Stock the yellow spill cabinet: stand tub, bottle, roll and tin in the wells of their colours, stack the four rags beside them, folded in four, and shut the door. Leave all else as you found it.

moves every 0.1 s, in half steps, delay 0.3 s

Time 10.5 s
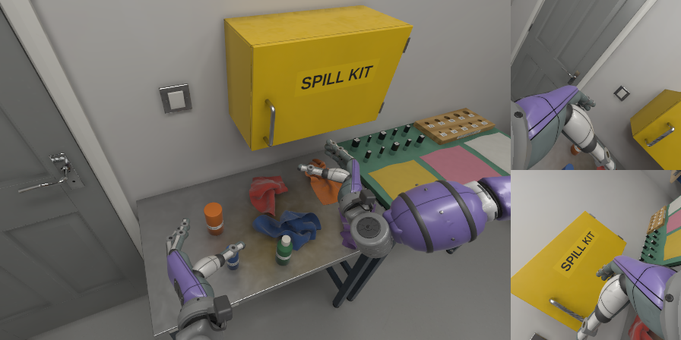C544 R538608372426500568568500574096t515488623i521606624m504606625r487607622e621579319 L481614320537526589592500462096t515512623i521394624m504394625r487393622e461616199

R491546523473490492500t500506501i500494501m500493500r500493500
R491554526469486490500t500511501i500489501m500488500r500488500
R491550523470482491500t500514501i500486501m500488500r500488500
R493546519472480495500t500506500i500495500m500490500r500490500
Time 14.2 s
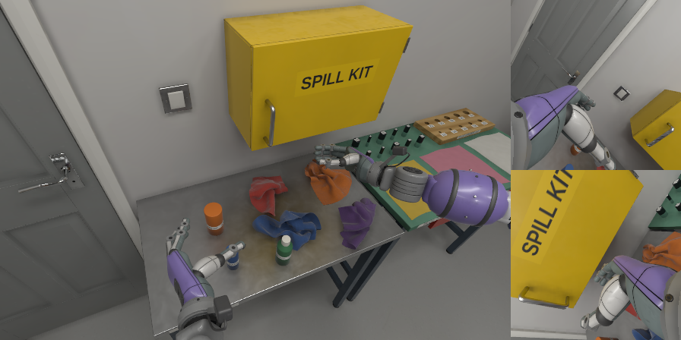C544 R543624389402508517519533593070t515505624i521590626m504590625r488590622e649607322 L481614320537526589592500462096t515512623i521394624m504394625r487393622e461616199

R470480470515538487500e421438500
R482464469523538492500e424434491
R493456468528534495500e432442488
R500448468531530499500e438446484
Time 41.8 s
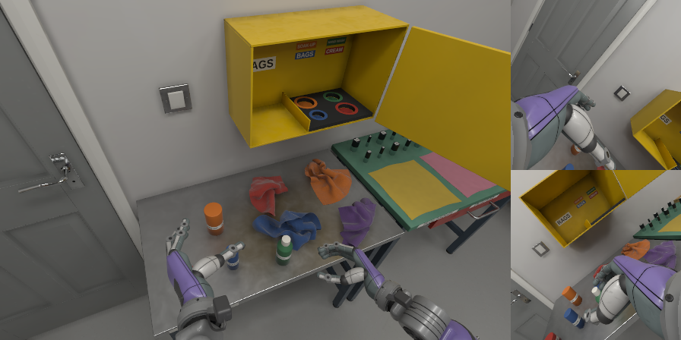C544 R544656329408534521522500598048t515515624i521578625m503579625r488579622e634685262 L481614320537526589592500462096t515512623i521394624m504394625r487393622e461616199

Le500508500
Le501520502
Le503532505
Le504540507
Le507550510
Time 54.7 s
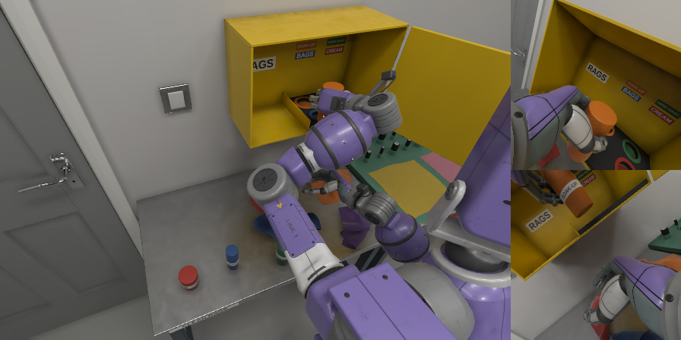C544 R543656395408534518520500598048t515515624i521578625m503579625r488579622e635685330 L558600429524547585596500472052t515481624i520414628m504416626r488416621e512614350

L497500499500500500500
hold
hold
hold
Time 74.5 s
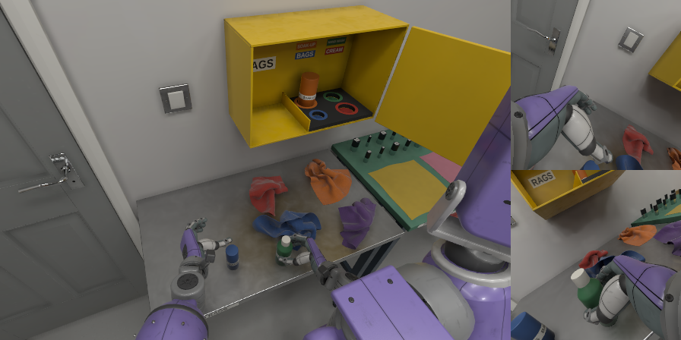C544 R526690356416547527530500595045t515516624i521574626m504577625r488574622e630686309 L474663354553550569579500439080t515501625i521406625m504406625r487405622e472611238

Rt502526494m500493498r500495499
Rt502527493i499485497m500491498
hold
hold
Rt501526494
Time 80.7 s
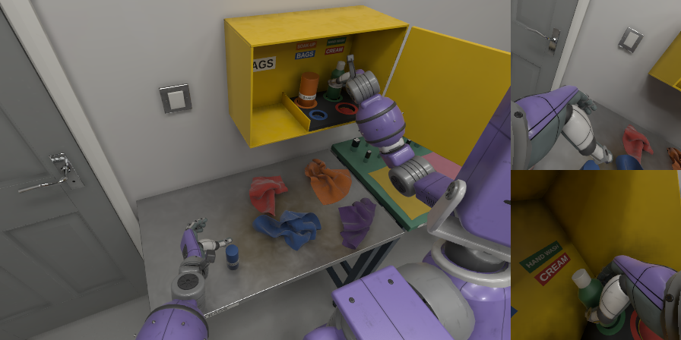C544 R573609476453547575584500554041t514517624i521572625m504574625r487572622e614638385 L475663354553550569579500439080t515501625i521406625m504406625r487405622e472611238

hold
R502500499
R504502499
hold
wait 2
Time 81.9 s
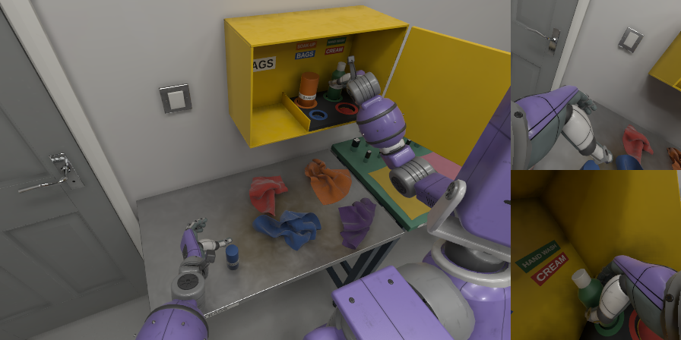C544 R574610476453547575584500554041t514517624i521572625m504574625r487572622e615638385 L475663354553550569579500439080t515501625i521406625m504406625r487405622e472611238

hold
R499498498
R497498499
hold
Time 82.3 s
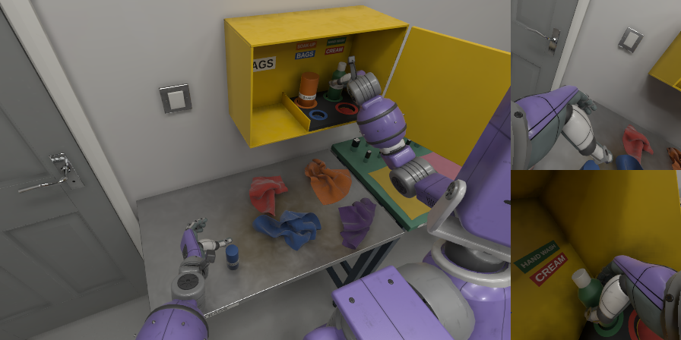C544 R574610476453547575584500554041t515517624i521572625m504574625r487572622e615638385 L475663354553550569579500439080t515501625i521406625m504406625r487405622e472611238

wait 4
R499500498
R499502498
R500504500
R500504500
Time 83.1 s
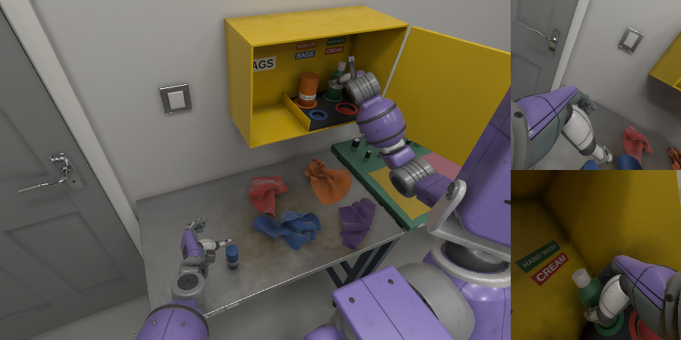C544 R574610476453547575584500554041t515517624i521572625m504574625r487572622e614638385 L475663354553550569579500439080t515501625i521406625m504406625r487405622e472611238

R502504499
R502504499
R500506500
R500506500
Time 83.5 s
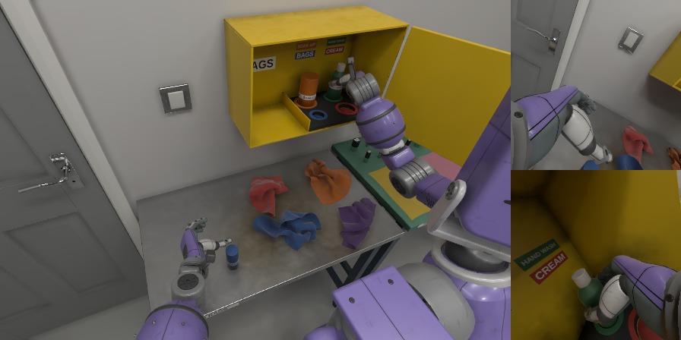C544 R574611476453547575584500554041t515517624i521572625m504574625r487572622e615639385 L475663354553550569579500439080t515501625i521406625m504406625r487405622e472611238

hold
hold
hold
R500502500
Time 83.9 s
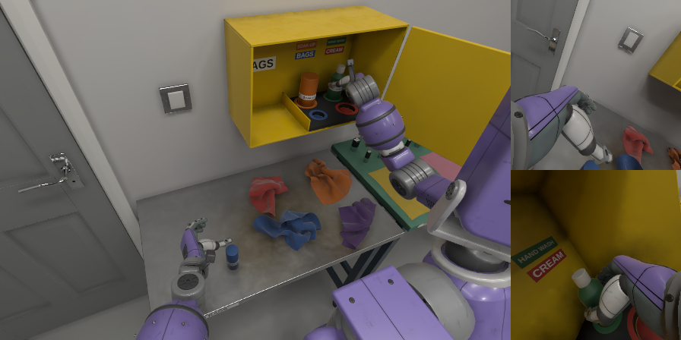C544 R574612476453547575584500554041t515517624i521572625m504574625r487572622e615639385 L475663354553550569579500439080t515501625i521406625m504406625r487405622e472611238

R500506500
R500508500
R499506498
R499504498
R500504500
hold
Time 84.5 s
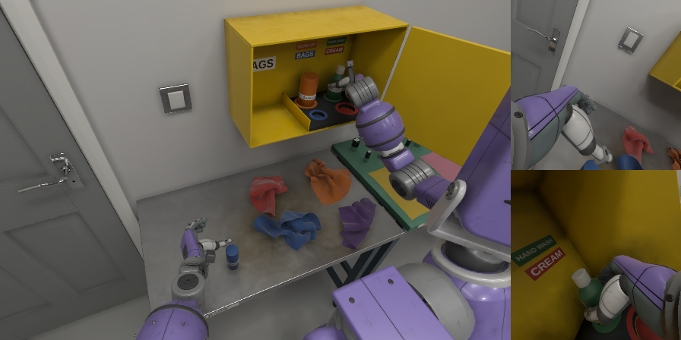C544 R574613476453547575584500554041t515517624i521572625m504574625r487572622e615640384 L475663354553550569579500439080t515501625i521406625m504406625r487405622e472611238

R502502499
hold
Rt500527493m500492498r501495499
R500502500t500521496i500489498m500494499r501496499
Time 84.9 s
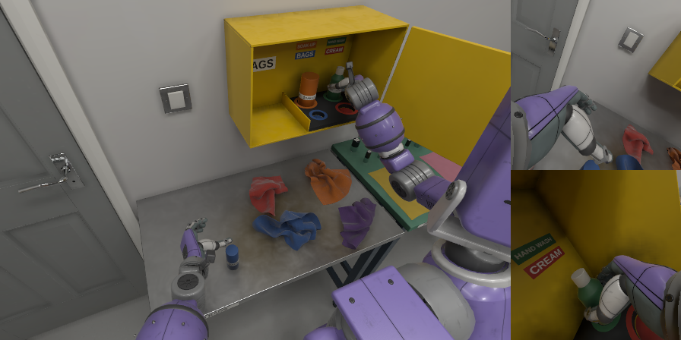C544 R574614476453546575584500554041t515517625i521572625m504574625r488572622e615641384 L475663354553550569579500439080t515501625i521406625m504406625r487405622e472611238

Rt500507499i500496499m500498499r500499500
Rt500499500i500501500m500501500r499501500
R500502500t500499500r499502500
Rt500499500i500502500m500502500r500502500
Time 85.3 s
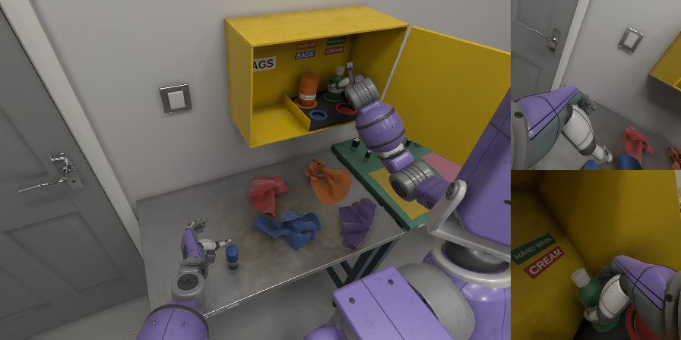C544 R574614475453547575584500554041t516517625i521573626m504574625r488572622e615641384 L475663354553550569579500439080t515501625i521406625m504406625r487405622e472611238

Rt500499500i500502500m500503500r500503500
Rt499496500i500507500m500506500r500507500
Rt499491500i500511500m500509500r500512500
Rt499493500i500509500
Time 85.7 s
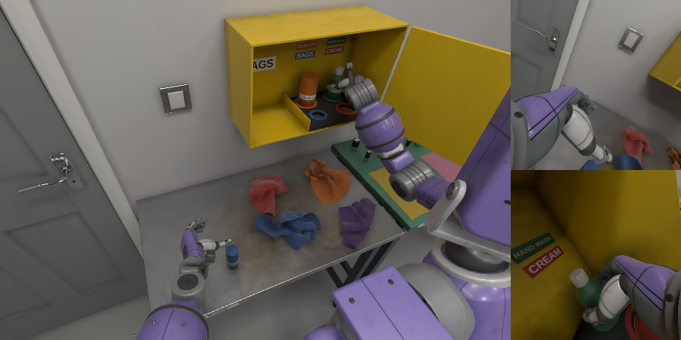C544 R574614475453547575584500554046t516515625i521575626m504576625r487574622e615641384 L475663354553550569579500439080t515501625i521406625m504406625r487405622e472611238

Rt500497500m500507500
Rm500506500
Rm500506500
hold
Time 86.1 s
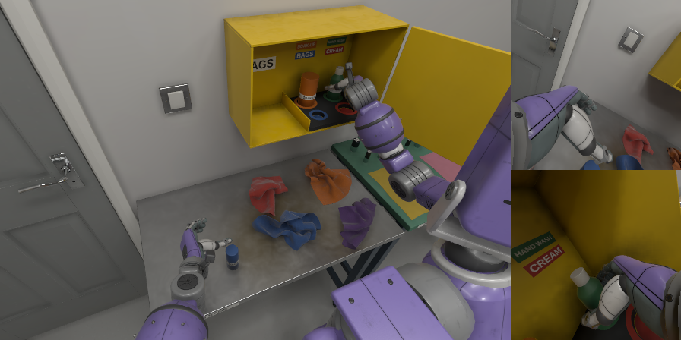C544 R573614475452547574584500554062t515508625i521585626m504584626r487586622e615641384 L474663354553550569579500439080t515501625i521406625m504406625r487405622e472611238

Rm500505499
Rm500505499
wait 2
R513494491
R519492482m499505500
R523490477
R527492475m499506499e522508500
R530490470
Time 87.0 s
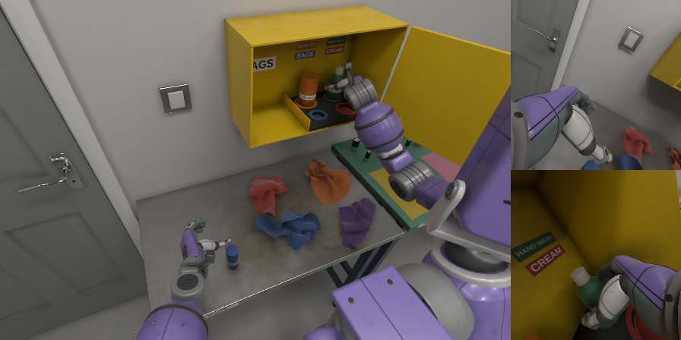C544 R573614474452547574584500554062t515508625i521585626m504585625r487586622e616642384 L474663354553550569579500439080t515501625i521406625m504406625r487405622e472611238

R537490465
R544488458
R550490449m499510499
R553488443
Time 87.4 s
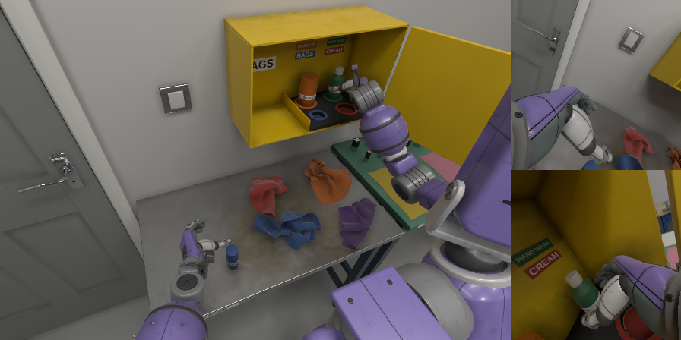C544 R576612468452547574584500554061t515508625i521585626m504583625r487586622e619644383 L474663354553550569579500439080t515501625i521406625m504406625r487405622e472611238

R552490438500500500500m499514499e536520493
R546494433500494500500m499515499e539522490
R537500422500490500500m499517499e536528485
R523506412499484503500m498517499e527534479
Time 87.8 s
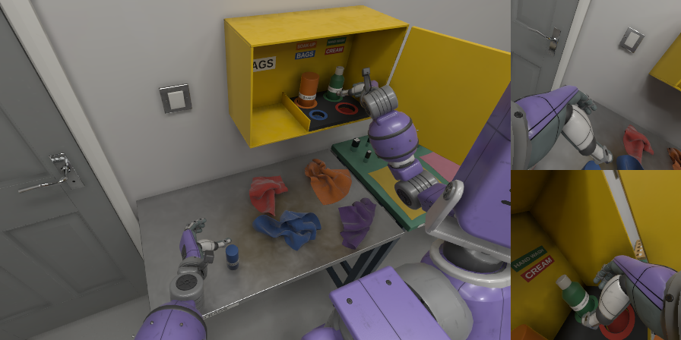C544 R581610457451546574584500555059t515508625i521585626m504579625r487586622e623649381 L474664354553550569579500439080t515501625i521406625m504406625r487405622e472611238

R510512407501480504500m498513498e522536476
R498520405502478503500
R481530407501474502500m500499500
R468544423501474502500m501491502
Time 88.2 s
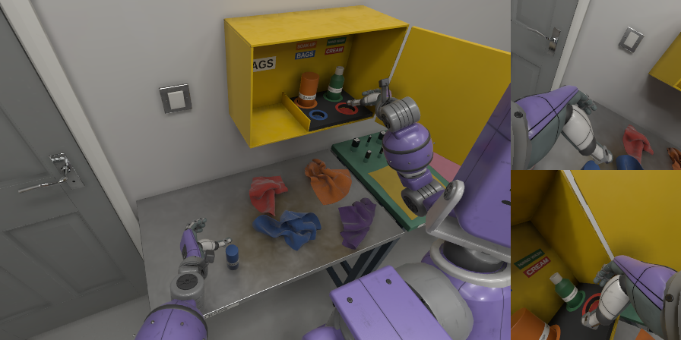C544 R584611441444546569578500563065t515508625i521585626m504590625r488585622e629655377 L474663354553550569579500439080t515501625i521406625m504406625r487405622e472611238

R460556433501474502500m501489502
R459570446501474502500e530556437
R457580454501476502500e540554430
R454588461501476502500e544550425
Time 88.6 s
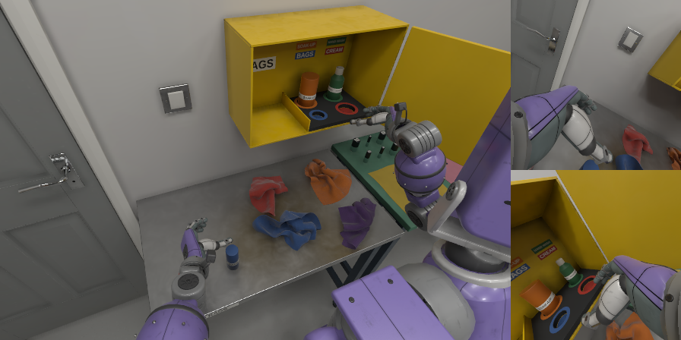C544 R581616425434544561568500573066t515508625i521585626m503593625r488586622e631662371 L475663354553550569579500439080t515501625i521406625m504406625r487405622e472611238

R451586463502476503500e540544427
R447584461501476504500e535536431
R445576458501478504500e525528437
R441570455502480503500e515522444
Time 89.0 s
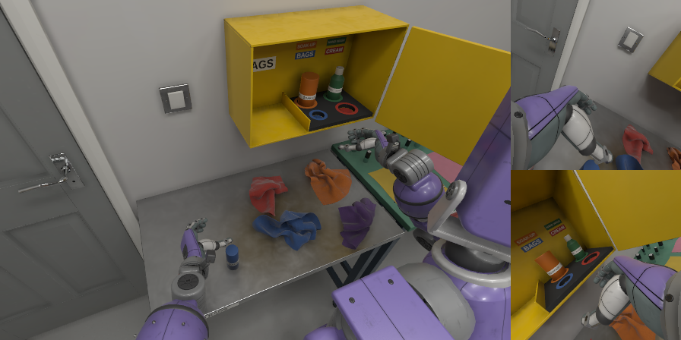C544 R570634414423542548553500585063t515508625i521585626m504586626r488586622e639675354 L475663354553550569579500439080t515501625i521406625m504406625r487405622e472611238

R436568451502480503500e506520448
R432562449501482504500e495518453
R435552450501484504500e490514461
R456534467501488502500e493508476
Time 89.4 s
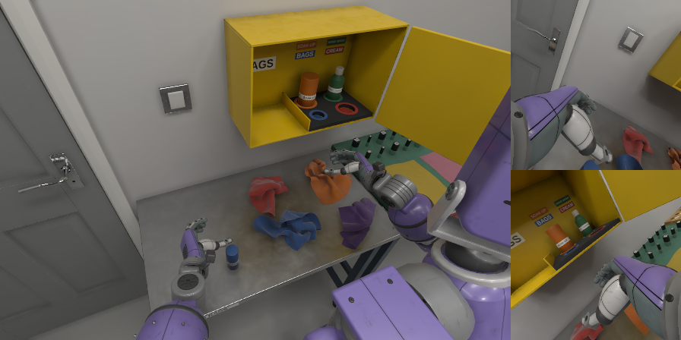C544 R558650405416540536539500592063t515508625i521585626m504586626r488586622e643680342 L475663354553550569579500439080t515501625i521406625m504406625r487405622e472611238

Re498504489
hold
hold
hold
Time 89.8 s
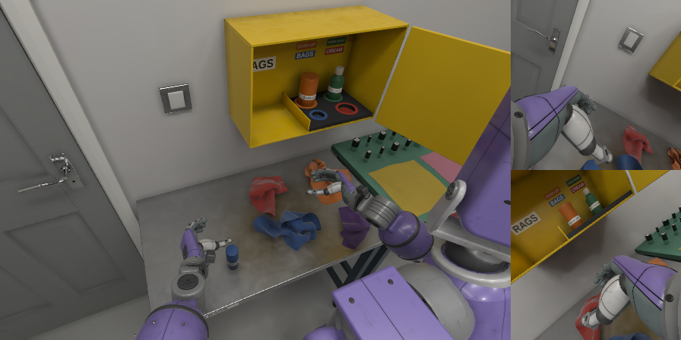C544 R547659396412538528530500595063t515508625i521585626m504586626r488586622e641682336 L475663354553550569579500439080t515501625i521406625m504406625r487405622e472611238

hold
hold
R501498502
hold
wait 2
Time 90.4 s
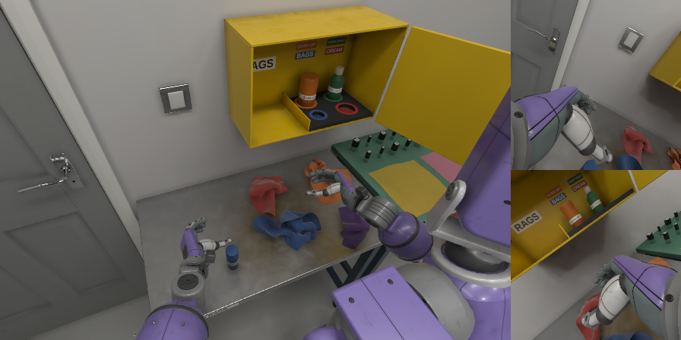C544 R547658396412538528530500595063t515508625i521585626m504586626r488586622e641682336 L475663354553550569579500439080t515501625i521406625m504406625r487405622e472611238

Le503504501
Le505508497
Le505512497
R500500500 Le507516493
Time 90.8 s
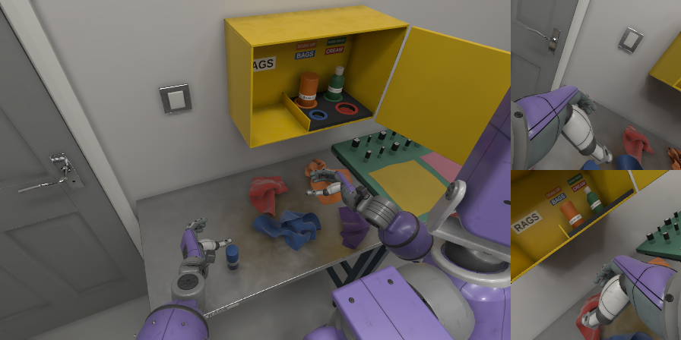C544 R548658397412538528530500595063t515508625i521585626m504586626r488586622e641682337 L475663354553550569579500439080t515501625i521406625m504406625r487405622e472612238

hold
Le505514497
Le506514494
Le507520496
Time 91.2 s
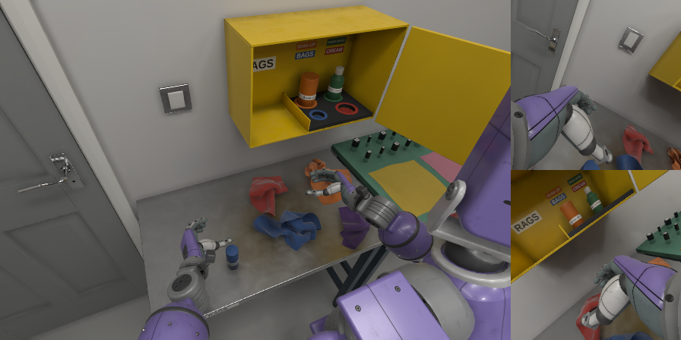C544 R548658397412538528530500595063t515508625i521585626m504586626r488586622e641682337 L475663354553550569579500439080t515501625i521406625m504406625r487405622e473614237

Le507520496
Le507520496
Le509522492
Le511526491
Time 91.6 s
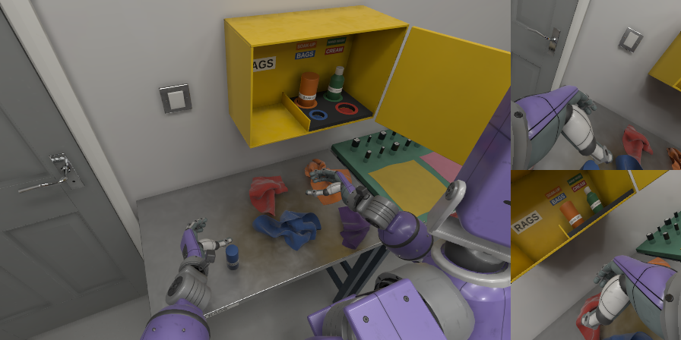C544 R548658397412538528530500595063t515508625i521585626m504586626r488586622e641683337 L474663354553550569579500439080t515501625i521406625m504406625r487405622e474618236

Le513534491
Le519548489
Le525560490
Le522550493
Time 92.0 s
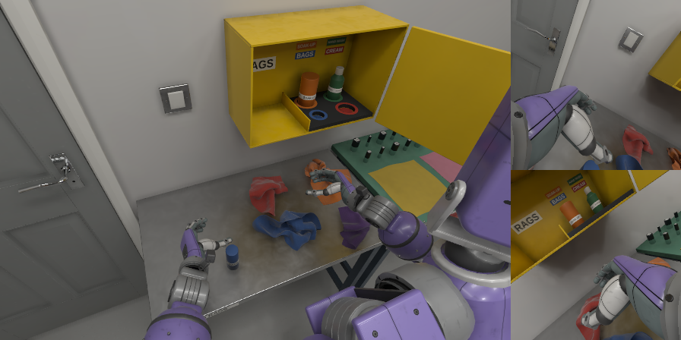C544 R548658397412538528530500595063t515508625i521585626m504586626r488586622e641682337 L474663354553550569580500439080t515501625i521406625m504406625r487405622e476623234

hold
hold
hold
L500500500 B499501500
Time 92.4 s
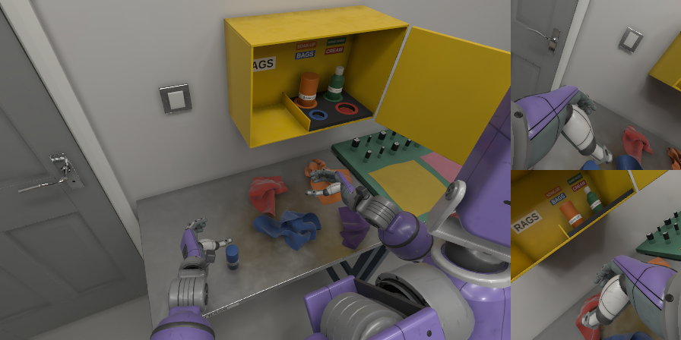C544 R548658397412538528530500595063t515508625i521585626m504586626r488586622e641682337 L475663354553550569580500439080t515501625i521406625m504406625r487405622e480632233

B499505500
B498509500
R497500499 B497514500
B495519500
B494524500
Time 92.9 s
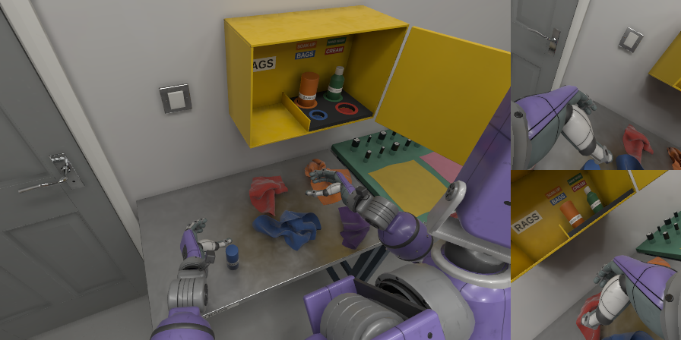C544 R546658396412538528530500595063t515508625i521585626m504586626r488586622e640682336 L473663353552550569579500439080t515501625i521406625m504406625r487405622e479632232

B494527500
B493531500
B493534500
B492535499
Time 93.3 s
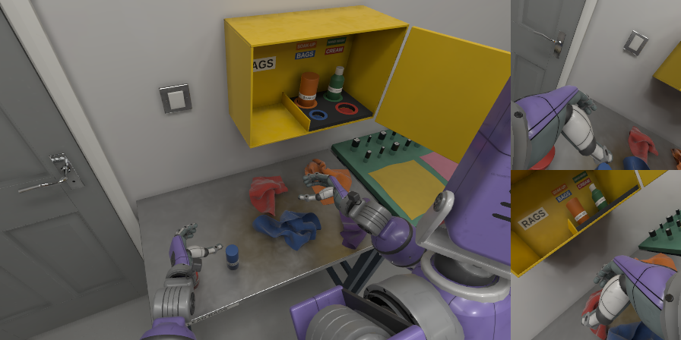C544 R539658390412538528530500595063t515508625i521585626m504586626r488586622e632682330 L466663348553550569580500439080t515501625i521406625m504406625r487405622e471632226

B492537499
B491540500
B491540500
B491540500
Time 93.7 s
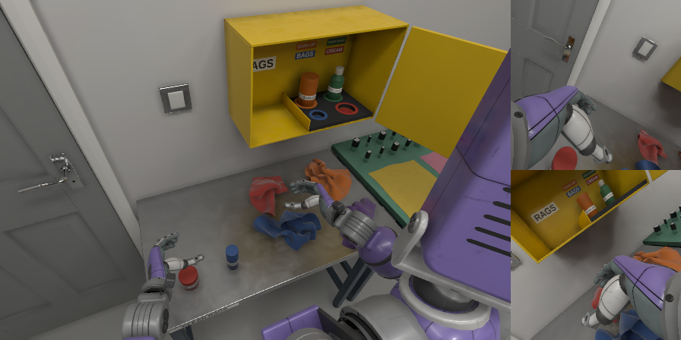C544 R527658382412538528530500595063t515508625i521585626m504586626r488586622e620682322 L454663340553550569579500439080t515501625i521406625m504406625r487405622e459632218

B491540500
B491539500
B491537500
B492535499
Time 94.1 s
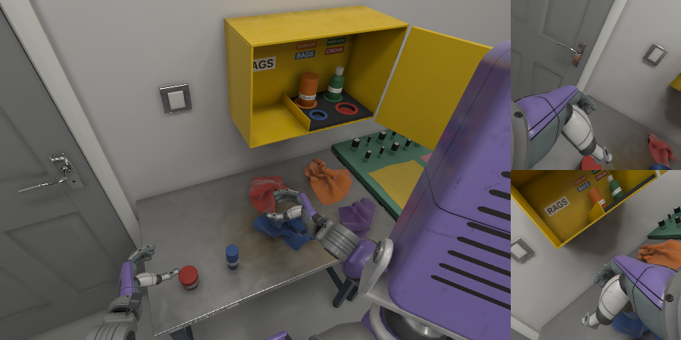C544 R515658373412538528530500595063t515508625i521585626m504586626r488586622e610682314 L442663331553550569579500439080t515501625i521406625m504406625r487405622e449632211

B493532500
B494528500
B494524500
B495521499
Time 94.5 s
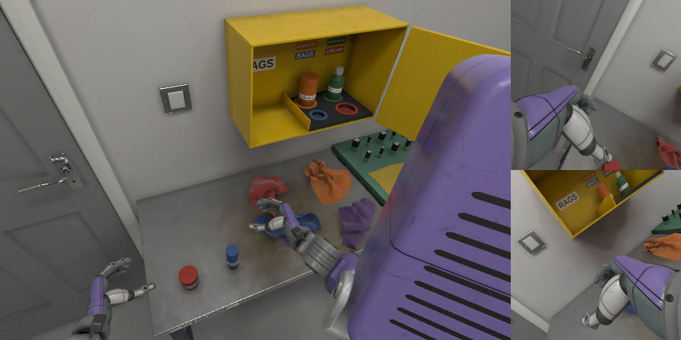C544 R501658363412538528530500595063t515508625i521585626m504586626r488586622e595682303 L428663321553550569579500439080t515501625i521406625m504406625r487405622e433632200

B496517500
B497512500
B499507500
hold
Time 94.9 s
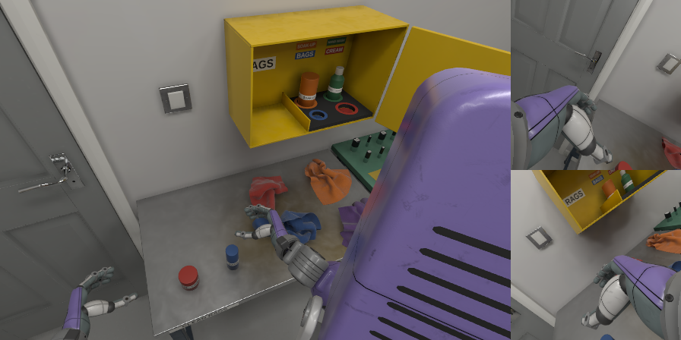C544 R494658359412538528530500595063t515508625i521585626m504586626r488586622e589682299 L421663316553550569579500439080t515501625i521406625m504406625r487405622e427632195

hold
hold
hold
hold
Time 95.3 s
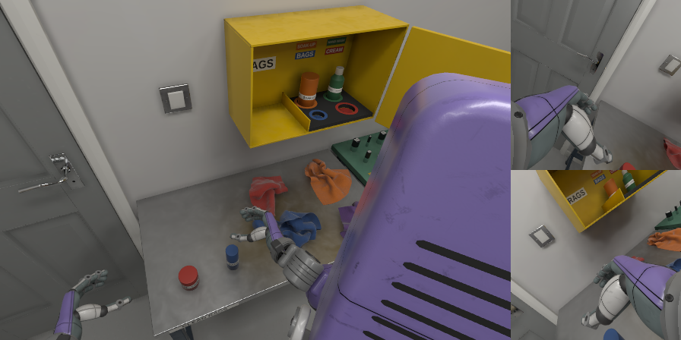C544 R492658357412538528530500595063t515508625i521585626m504586626r488586622e586682297 L419663315553550569579500439080t515501625i521406625m504406625r487405622e424632194

hold
R494528484498502494500
R489556469496504491500
R484570465495504489500e494512456
R484566472496504491500e497508466
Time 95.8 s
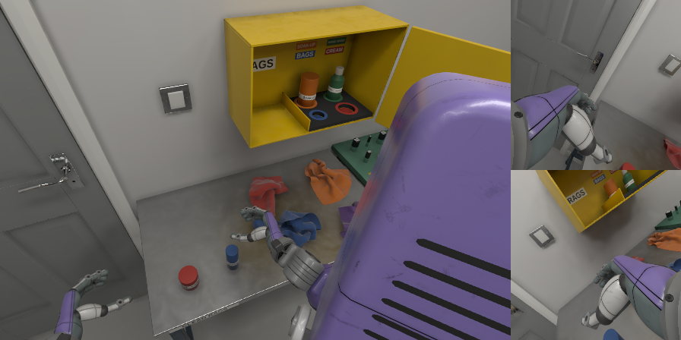C544 R492658357412538528531500595063t515508625i521585626m504586626r488586622e585683296 L419663315553550569579500439080t515501625i521406625m504406625r487405622e424632194

R483564482497502492500
R483564490498502494500
R486554497
R488550501
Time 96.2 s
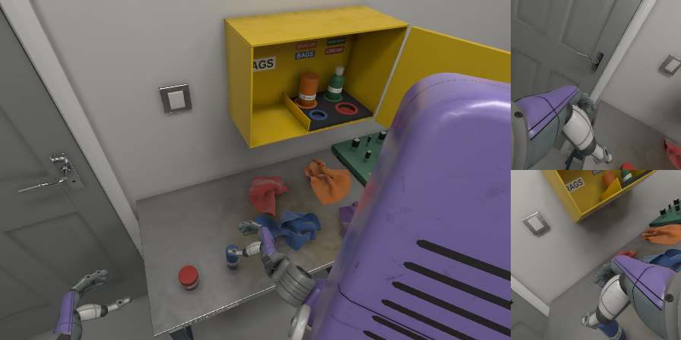C544 R489672351416545530533500594063t515508625i521585626m504586626r488586622e584685288 L419663315553550569579500439080t515501625i521406625m504406625r487405622e424632194

R492544503
R495536503e503500498
R498524501
hold
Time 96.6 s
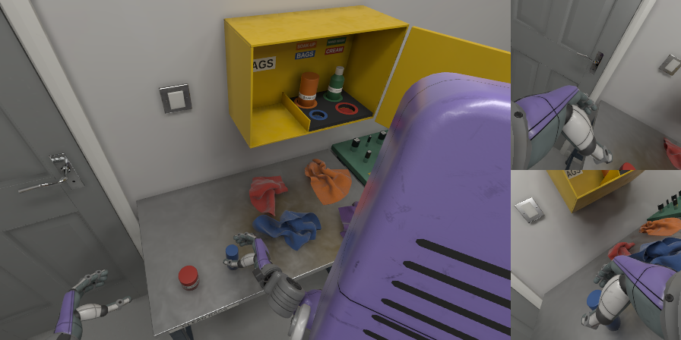C544 R486683351417547530534500594063t515508625i521585626m504586626r488586622e584685284 L419663315553550569579500439080t515501625i521406625m504406625r487405622e424632194

hold
hold
Rt500503500i500495500m500495500r500495500
hold
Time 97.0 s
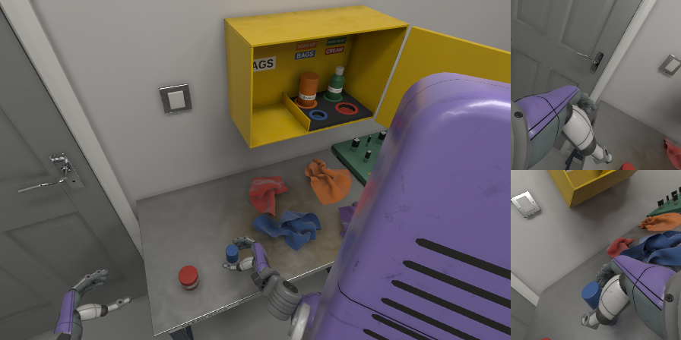C544 R486687351417547530534500594063t515508625i521585626m504586626r488586622e584685284 L419663315553550569579500439080t515501625i521406625m504406625r487405622e424632194

Rt500503500m500494500
Rt500504500i500495500m500494500r500495500
Ri500495500m500494500r500495500
Rt500504500i500495500m500494500r500495500
Rt500504500i500495500m500494500r500494500
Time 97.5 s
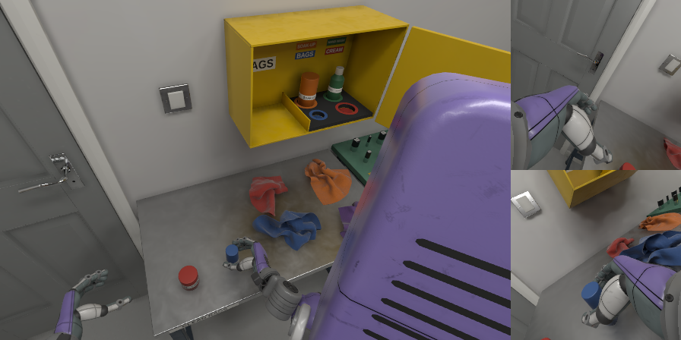C544 R486687351417547530534500594055t515511625i521581626m504580626r488581622e584685284 L419663315553550569579500439080t515501625i521406625m504406625r487405622e424632194

Rt500504500i500494500m500494500r500494500
Rt500505500i500494500m500494500r500494500
Rt499505500i500494500m500494500r500494500
Rt499505500i500494500m500494500r500494500
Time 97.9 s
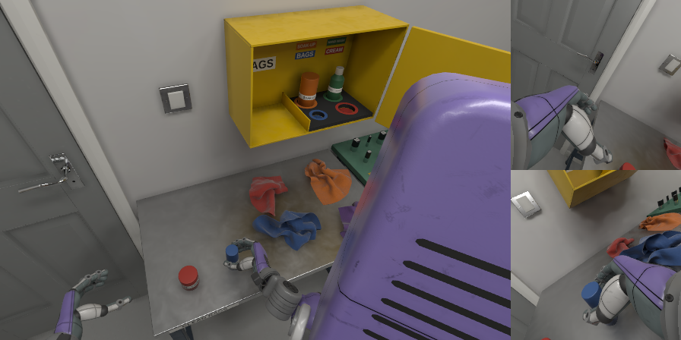C544 R486687351417547530534500594043t516515625i521574626m504572626r488574622e584685284 L419663315553550569579500439080t515501625i521406625m504406625r487405622e424632194

Rt500501500i500494500m500499499r500494500
Ri500494500r500494500
Rt500510498i500496499m500495498r500494500
Rt501520496i500493497m500493498r500497499
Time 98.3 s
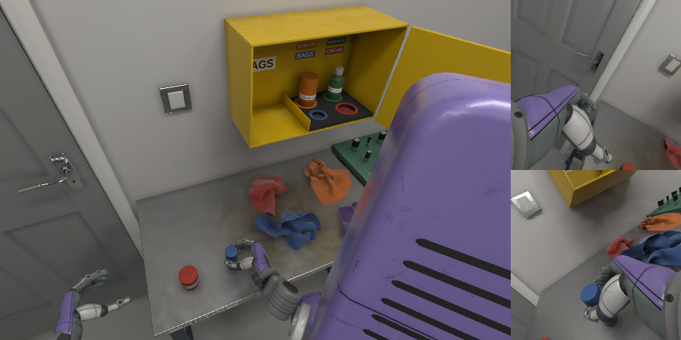C544 R486687351417547530534500594034t515518625i521567626m504568627r488567622e584685284 L419663315553550569579500439080t515501625i521406625m504406625r487405622e424632194

Rt501527493i499490496m500492498r500496499
Rr500495498
Ri499488497m501492498r501496499
Rt500524494
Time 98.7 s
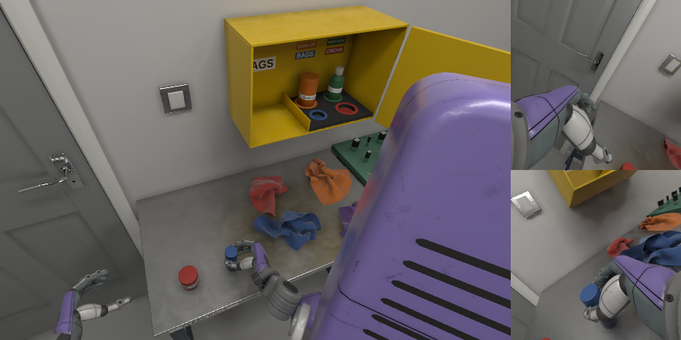C544 R486687351417547530534500594032t516519625i521565625m504566625r487563622e584685284 L419663315553550569579500439080t515501625i521406625m504406625r487405622e424632194

Rm501491497
hold
R498492501
R498480501
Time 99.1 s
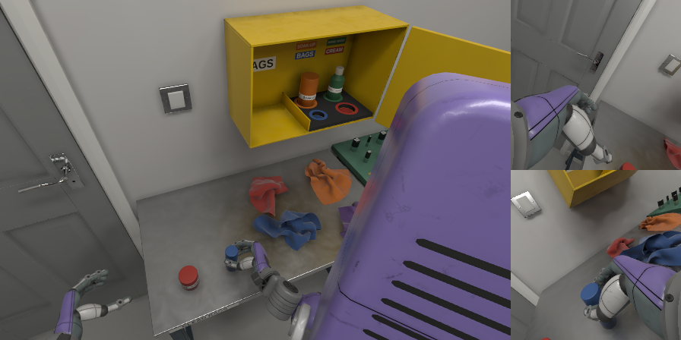C544 R486687351417547530534500594031t516520624i521566626m504567626r488564622e584685284 L419663315553550569579500439080t515501625i521406625m504406625r487405622e424632194

R501464504
R505456511
R510448522500502500500
R515444533500506500500e490494538
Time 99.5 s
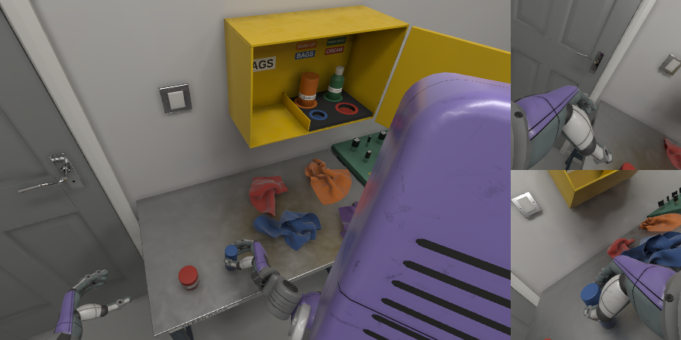C544 R486685351417547530534500594031t516520624i521566626m504566626r488563622e583685285 L419663315553550569579500439080t515501625i521406625m504406625r487405622e424632194

R520434547500508500500
R525430558500508500500t499524494i500488496r500495498
R529424565500508500500
R532424565500510500500e482480563
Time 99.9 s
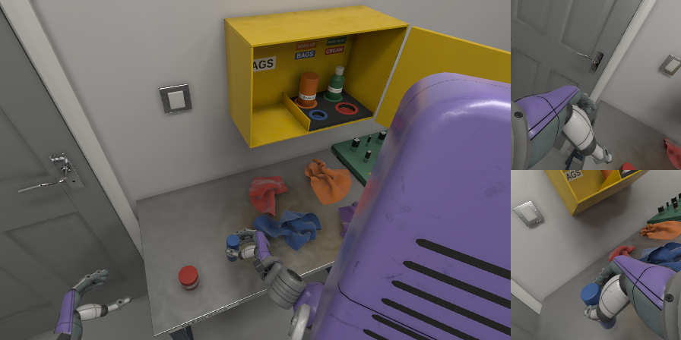C544 R488674356418547532536500593031t516520624i521566626m504566626r488563622e581684292 L419663315553550569579500439080t515501625i521406625m504406625r487405622e424632194

R536424560500510500500e486478562
R542424556500512500500t498524494r500497499e490476560
R548422554500512500500
R552424549502512499500
